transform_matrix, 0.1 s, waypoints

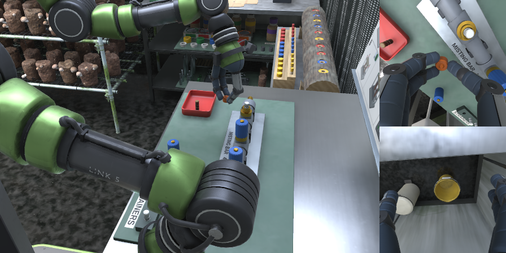R 624 -271 88, 0 0 -100, 100 0 0, 126, tips 0 -75 146, 12 74 147, -12 74 147. L 631 265 130, -3 3 -100, 69 -72 -4, 10, tips 0 15 145, 12 -13 147, -12 -12 146. Base. Camera 728 -549 617, -20 79 -58, 98 21 -4
right matrix: 0.000 1.000 -0.002 0.624 1.000 0.000 0.000 -0.271 0.000 -0.002 -1.000 0.088; gripper: 0.126; thumb: 0.000 -0.075 0.146; index: 0.012 0.074 0.147; middle: -0.012 0.074 0.147
left matrix: 0.720 0.693 -0.031 0.631 0.694 -0.720 0.027 0.265 -0.003 -0.041 -0.999 0.130; gripper: 0.010; thumb: 0.000 0.015 0.145; index: 0.012 -0.013 0.147; middle: -0.012 -0.012 0.146
base: 0.000 0.000 0.000

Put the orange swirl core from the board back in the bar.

right matrix: 0.000 1.000 -0.001 0.624 1.000 0.000 0.000 -0.271 0.000 -0.001 -1.000 0.088
left matrix: 0.720 0.693 -0.027 0.684 0.694 -0.720 0.027 0.271 -0.001 -0.039 -0.999 0.134; gripper: 0.000; thumb: 0.000 0.012 0.144; index: 0.012 -0.009 0.146; middle: -0.012 -0.009 0.145
